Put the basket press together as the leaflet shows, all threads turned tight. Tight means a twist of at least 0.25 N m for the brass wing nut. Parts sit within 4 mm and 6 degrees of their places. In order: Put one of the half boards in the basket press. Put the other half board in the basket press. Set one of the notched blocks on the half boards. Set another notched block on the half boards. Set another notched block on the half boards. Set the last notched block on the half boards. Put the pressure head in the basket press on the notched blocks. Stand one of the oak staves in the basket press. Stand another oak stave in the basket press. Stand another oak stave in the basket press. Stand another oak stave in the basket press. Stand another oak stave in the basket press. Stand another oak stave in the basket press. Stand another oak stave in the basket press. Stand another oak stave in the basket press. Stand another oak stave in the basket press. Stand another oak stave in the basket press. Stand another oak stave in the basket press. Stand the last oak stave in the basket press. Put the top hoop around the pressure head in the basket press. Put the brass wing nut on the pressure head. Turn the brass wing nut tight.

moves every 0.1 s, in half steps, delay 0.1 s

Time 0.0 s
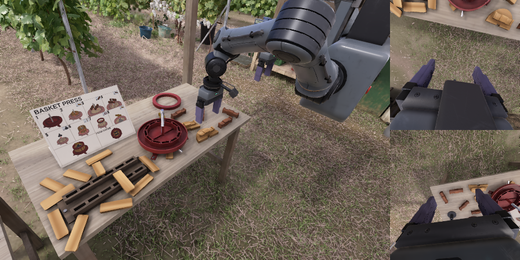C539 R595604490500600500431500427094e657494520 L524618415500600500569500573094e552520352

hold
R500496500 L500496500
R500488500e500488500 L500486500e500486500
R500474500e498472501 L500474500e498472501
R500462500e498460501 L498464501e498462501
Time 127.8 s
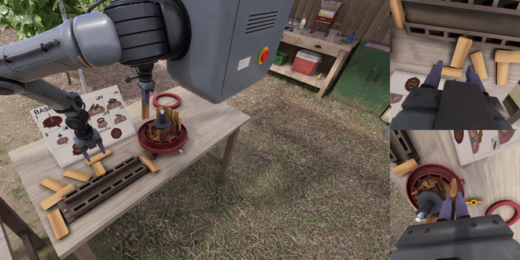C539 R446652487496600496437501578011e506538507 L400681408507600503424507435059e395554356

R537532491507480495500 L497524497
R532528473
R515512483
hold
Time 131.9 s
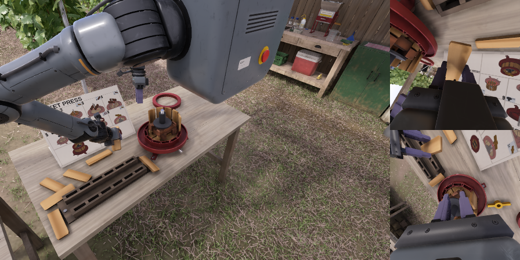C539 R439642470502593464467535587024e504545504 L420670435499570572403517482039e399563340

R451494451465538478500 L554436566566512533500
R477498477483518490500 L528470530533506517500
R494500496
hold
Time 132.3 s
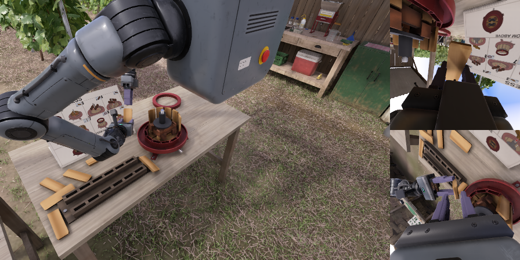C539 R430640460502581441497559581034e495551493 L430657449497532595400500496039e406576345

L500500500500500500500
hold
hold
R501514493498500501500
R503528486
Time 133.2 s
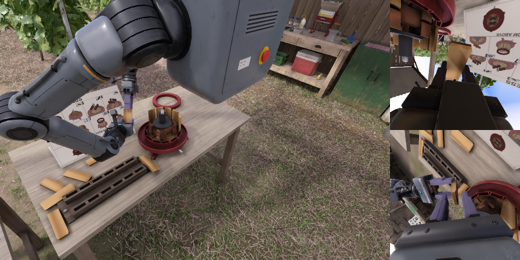C539 R430646457502580440496560580034e495555490 L430657449497531595400500496039e407576345

R501514491
hold
hold
hold
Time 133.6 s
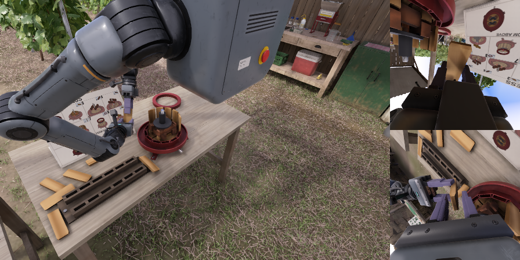C539 R430649455502580440496560580034e494557488 L430657449497531595400500497039e407576345

hold
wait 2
L500500500500500500523
hold
hold
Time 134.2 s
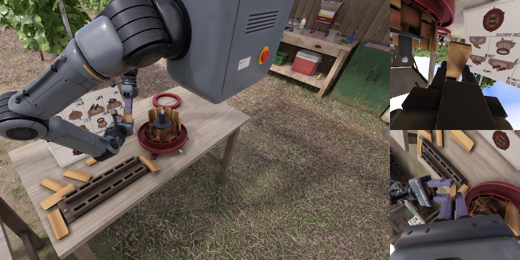C539 R430649455502580440496560580011e494557488 L430657449496531595400500496039e407576345

hold
hold
hold
L500500494
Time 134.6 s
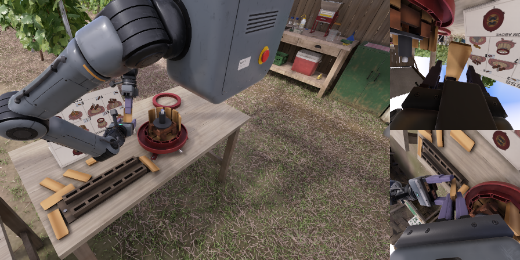C539 R430649455502580440496560580011e494557488 L430657449496531595400500496062e407576345

L493496457493502505500
R506500498501498502500 L482496421480504510500e480454432
R533498495508486510500 L459516418459512522500e470430434
R566496498517472519500e571504576 L442542433441520529497e467424457
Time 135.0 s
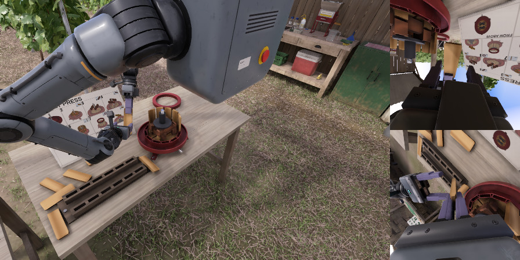C539 R431649454502580441494559580011e495557489 L427657437497542591400494499062e404571337

R591496494522460526500e590514579 L432554453433526531500e469432493
R607500477525452529500e585506568 L428560459428530530500
R614502472529446527500e570494553 L424566473427534527500
R618504481530442524500 L419570493425538523500
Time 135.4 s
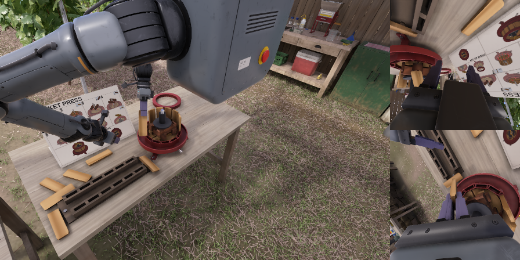C539 R452649451501590457457539581011e512558506 L412669426499580560406478527059e398557335

R610504497527444519500 L421566509429538517500
R602506509523450514500 L430562519436534512500
R597508520522452512500 L441558520445530508500
R607508533526446511500 L460560519460520504500e559554619
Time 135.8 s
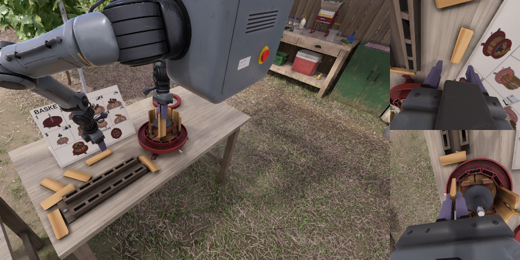C539 R476650452501597477423516562011e523555514 L396683428500599515420491560059e396555365

R609510543529442507500 L479558511477512501500e557560574
R595514540526448504500 L494536502
R558518534520460502500
R500528526511478500500
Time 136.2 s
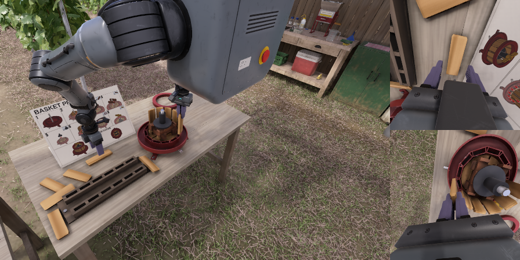C539 R497653461500600497404501528011e532551519 L392693429500600500425500567059e406565383

R463532515
R470518506500500500500
hold
R500500500
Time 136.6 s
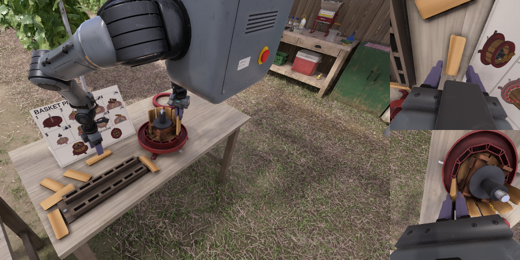C539 R493658464500600500403500523011e530553517 L392693429500600500425500567059e406565383

hold
R500502500 L499508498
R503508503 L501528497
R506516504 L503546497
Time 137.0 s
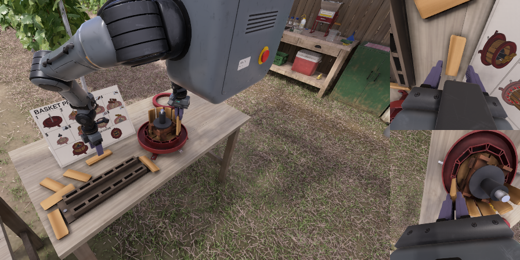C539 R493658464500600500403500523011e530553517 L392694429500600500425500566059e407566384

R503524503 L504544498500502500500
R500532500 L500538500
R500540500 L497532499
R500538500 L500528500
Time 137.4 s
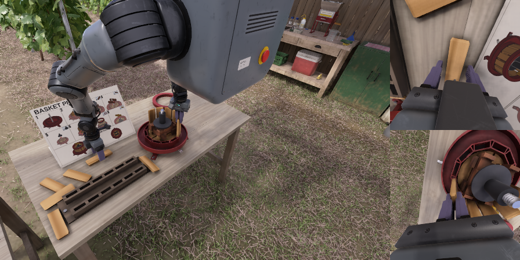C539 R493664464500600500403500523011e531556517 L392703429500600500426500567059e414574387

R500522500 L501514502
hold
hold
R500502500 L499500498498500501460
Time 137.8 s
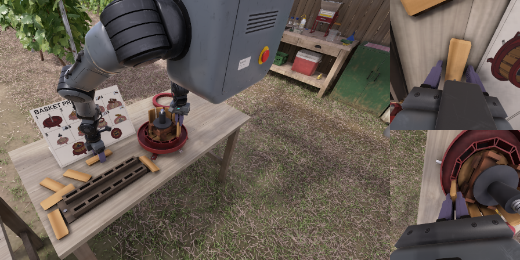C539 R493668464500600500403500523011e530559515 L392706429500600500426500567059e418577389

L499502498498500501460
L500502500500500500460
hold
L500500500500500500460
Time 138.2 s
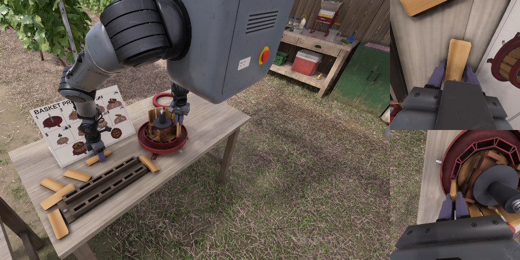C539 R493668464500600500403500523011e530559515 L392706429500600500426500567042e418578390

L500500500500500500490
L500500500500500500490
L499500498500500500490
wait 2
L500500500
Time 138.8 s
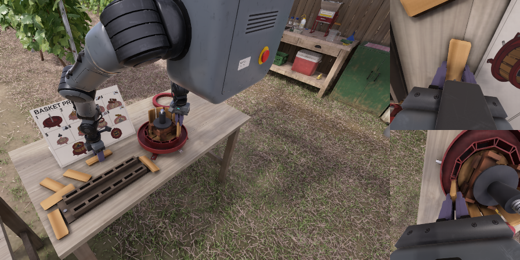C539 R493668464500600500403500523011e530559515 L392706429500600500426500567039e418578390

hold
hold
R500502500500500500513
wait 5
R500490500 L500490500
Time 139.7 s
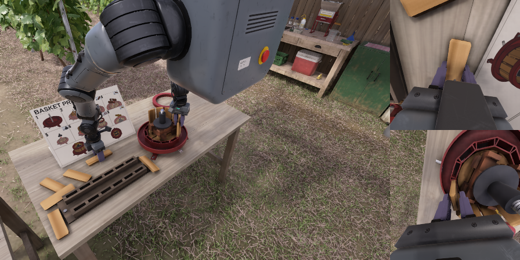C539 R493669464500600500403500523024e530559515 L392706429500600500426500567039e418578390

R499458498498502501500 L503458501502498499500
R486432493496510502500 L514428507508496494500
R457432481489534505500 L541414524527490487500e420444403
R432442468480556504500 L570414538545484477500e433460376
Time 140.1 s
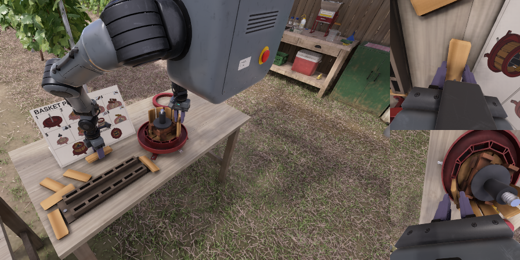C539 R492660464500600499403500526024e531555517 L394698430501600503425499566039e409569384

R421446457475568502500 L584412545553480471500e454474376
R411448459472574501500 L586410551555480466500
R410456466469576498500 L588410550554480464500
R409462475466576492500 L589408547554482462500
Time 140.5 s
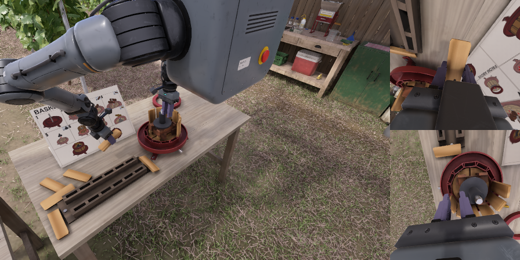C539 R475648456493598483427507568024e529554517 L410679439517591539416493553039e399563358

R409472490465574489500e488508492 L588406545553484460500
R407480506464572487510e489514489 L575418538548486465500
R409488521463570483500 L543454521528492479500
R410494529461570479500 L516488506510498492500
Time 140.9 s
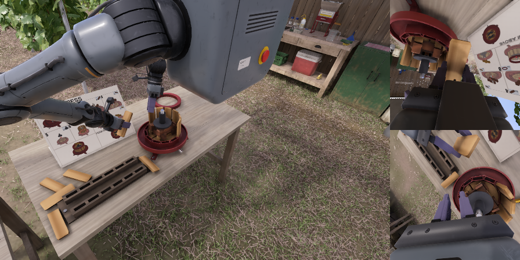C539 R455641453485592463476533591024e526556515 L428659449530563572408498540039e400566342

R407496532460568478500
R419496530465558478500
R457498516479532487500
R489500505
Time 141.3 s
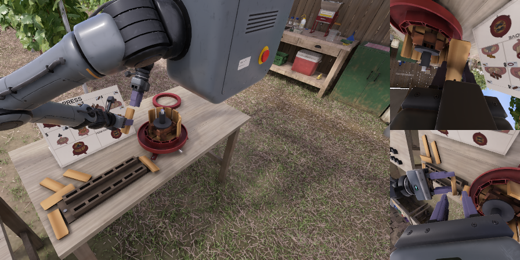C539 R436640459478582447528557577034e521562509 L430657450532559575408500539039e401566341

hold
L500500500
hold
hold
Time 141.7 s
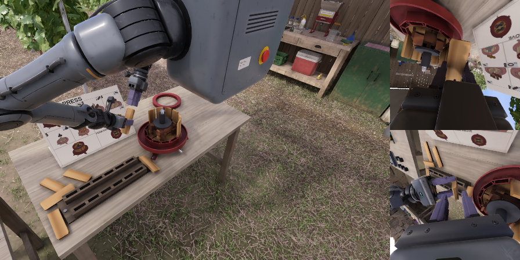C539 R434640459477581446532559574034e520562509 L430657450532559574408500539039e401567341

R498514490
R497528482
R495532478
R494526481
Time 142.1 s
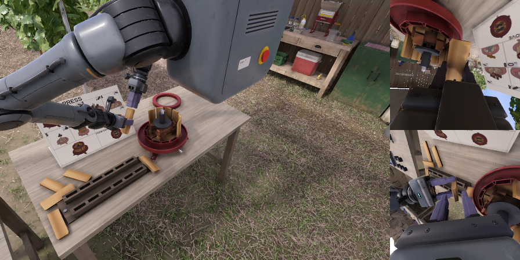C539 R434643458477581446532559574034e520564508 L430657450532559574408500539039e401567341

R493524483
R494522485502500499466
R496514491
hold
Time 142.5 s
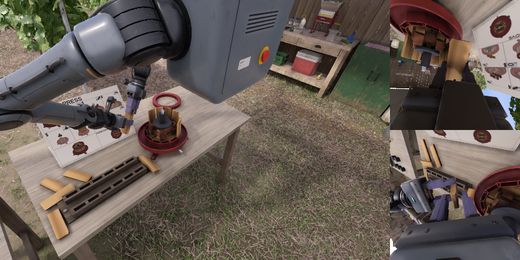C539 R433648454477581446532559575034e517567504 L430657450532559574408500539039e401567341

hold
hold
hold
L500500500500500500523
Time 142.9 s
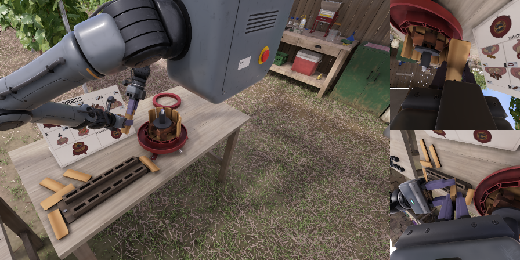C539 R433649453477581446532558575011e517567504 L430657450532559575408500539039e401567341

hold
hold
hold
hold
hold
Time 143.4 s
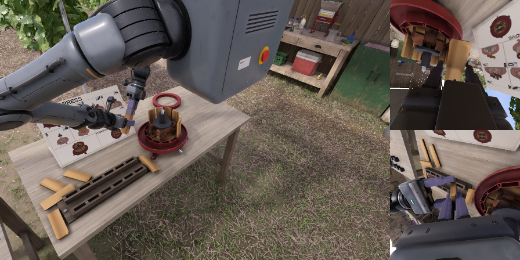C539 R433649453477581446532558575011e517567504 L430657450532559575408500539062e401567341

L496498495
L480484467495496498500
R501500502502496504500 L461474438486490493500
R505498517514478512500 L444500428468474481500
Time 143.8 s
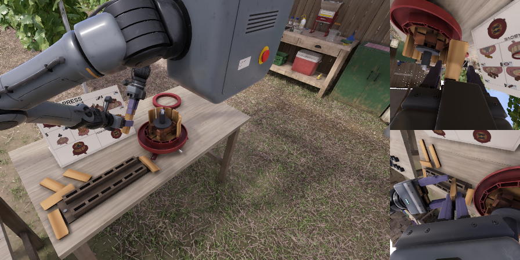C539 R433649454477581446531558575011e517567504 L428655445531561573407503537062e401565338

R511498537529458518500 L436534436453460472497
R512502545537440521500 L431548444448452470500
R509506537540430522500 L426550442445446473500
R508506534541424520500 L426552438447442477500
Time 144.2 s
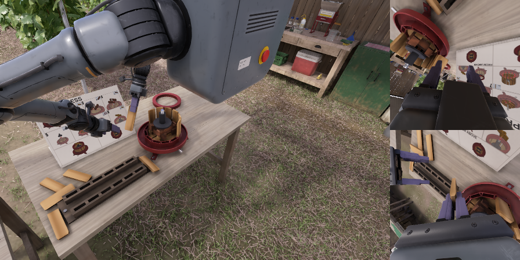C539 R435649461482589458493542591011e515561506 L413662430524577558404529501059e399559332

R508508536541422515500 L429552439449440482500e494498522
R507508536538420512500 L431552438451438486500
R508506536536420509500 L427548440452434490500
R508506536534418503500 L429548439456432494500
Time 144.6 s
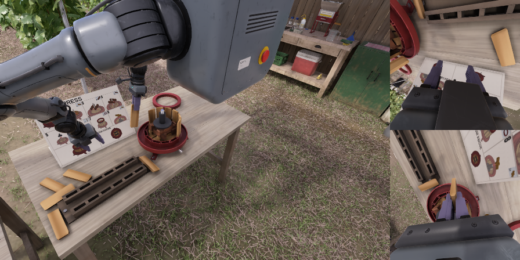C539 R436651468491597478437512577011e506550504 L397673416514593535422532447059e398559336

R509506533532418499500 L429550439458432498500
R513508527526430495500 L430548441460432504500
R524514520519444494500 L436548445464436507500
R539524505512468497500 L458554461474456506500
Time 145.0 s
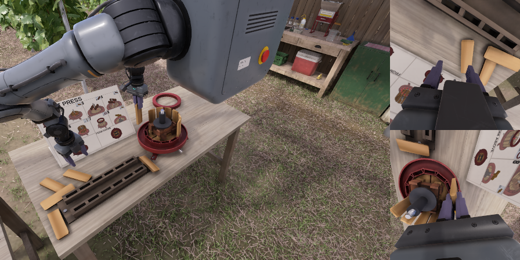C539 R439653475499600497405500532011e498542499 L382684403503600509461510408059e399564344

R549530492504488498500 L479554481487476505500
R536522492 L494534492
L497512497498498501500
R497500499
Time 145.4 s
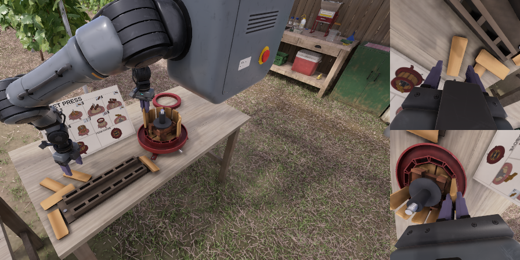C539 R447658475500600500402500522011e499543500 L378693398500600500477500403059e402570352

hold
L502504499
R503504501 L502522499501502502500
R504510505501502502500 L504542498501504502500
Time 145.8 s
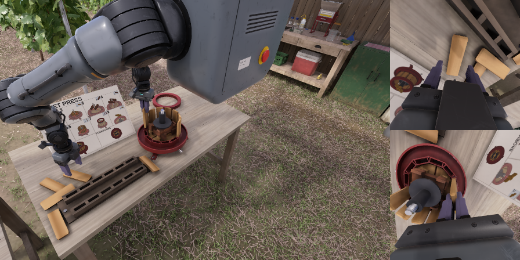C539 R447658475500600500403500522011e499543500 L377694398500600500477500403059e403571353

R504514505 L506546500
R503518503 L503540501
R500522500 L497532499
R500528500 L499528498500500500460
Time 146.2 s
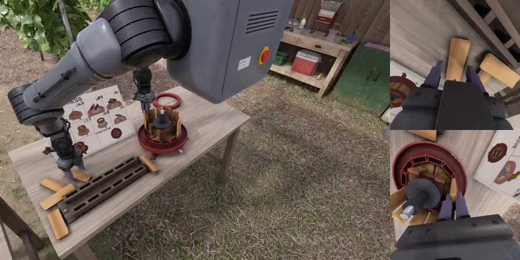C539 R447662476500600500403500523011e500545500 L378703398500600500475500403059e407576358

R500534500 L500518500500500500460
R500534500 L501508502500500500460
R500520500
R500506500
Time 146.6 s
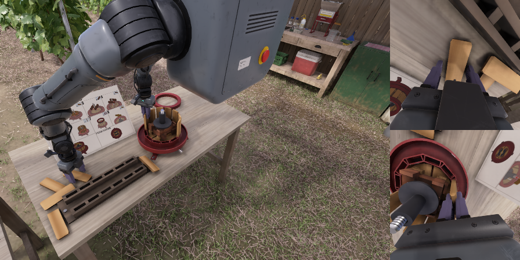C539 R447668476500600500403500523011e499550498 L378706398500600500475500403055e409579362

L500500500500500500460
L500500500500500500490
L500500500500500500490
L500500500500500500490
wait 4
R500502500500500500513
hold
hold
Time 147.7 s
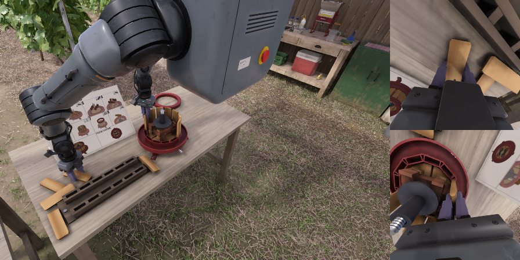C539 R447668476500600500403500523011e499550497 L378706398500600500475500403039e409579362

hold
hold
hold
R499478498 L500482500
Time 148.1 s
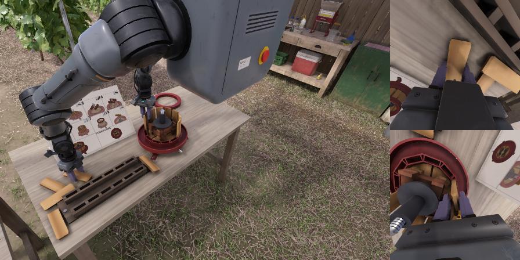C539 R447669476500600500403500523024e499550497 L378706398500600500475500403039e409579362

R498442496500504500500 L503448503502502499500
R496416480496522500500 L517428519513514501500
R496408450486550497500 L544432547532532504500
R497414430480572493500 L569442566544546507500e480460417
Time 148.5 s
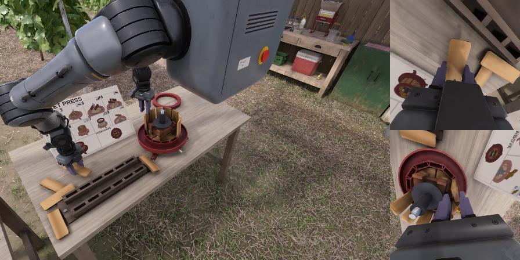C539 R447655472500600497406500535024e500544501 L380695402499600507467507406039e404573352

R489422428478582490500 L582444576550552511500
R472436443478584488500 L582442581553554519500
R454458458476584484500 L582442581554554525500
R439478474476584480510 L583442580554550530500
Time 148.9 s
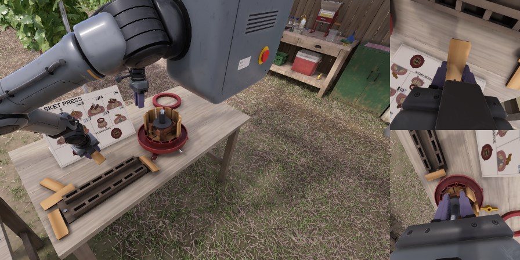C539 R443639458500598480444516581024e503542504 L397682418497590544432531433039e402566336

R426490488477584475500 L582438581555546533500
R439498495483564479500 L581438579556544540500
R473502498492530490500 L581438579555538544500
R496502500 L585438577554534547500e521544524
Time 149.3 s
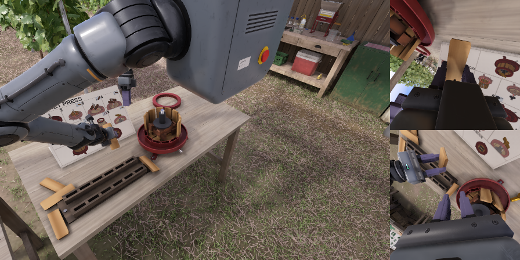C539 R429637455501594466496534594032e497548496 L415669436497564576407527474039e405569331

L584436575554530551500
L561450557541520541500
L531478526521508519500
L507496506
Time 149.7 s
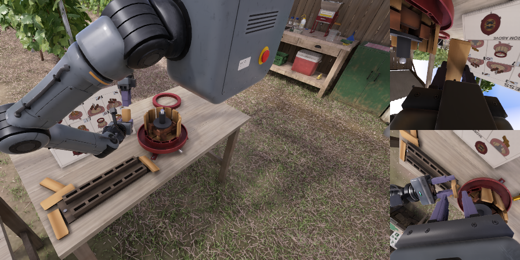C539 R430637455501594465497535594034e496548495 L430657450496535594400500496039e409578336

hold
hold
R503516497
R505530491500498500500
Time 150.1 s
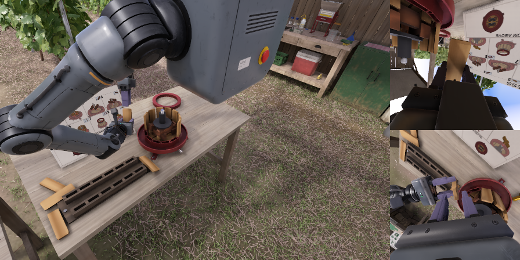C539 R429638455501594466497534594034e496548495 L430657450497534594400500496039e410580337

R505534487
R502530488
R500528489
R501526491501500502466
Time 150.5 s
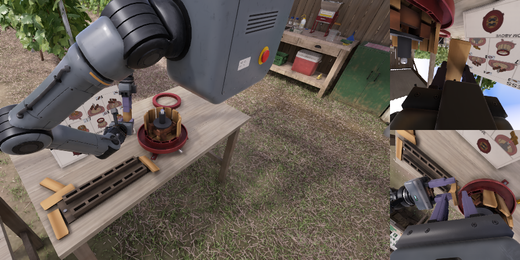C539 R430645453501594465496535594034e496552493 L430657450497534594400500496039e410580337

R500516496
hold
R500500500
hold
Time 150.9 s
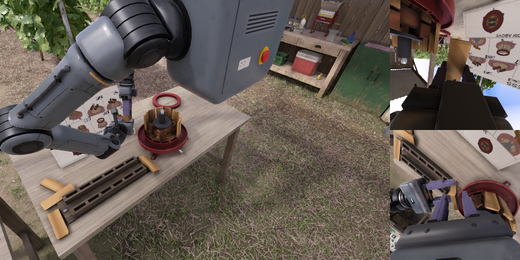C539 R430648452501594466496534594029e496554492 L430657450497534594400500496039e410580337

hold
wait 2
L500500500500500500523
hold
hold
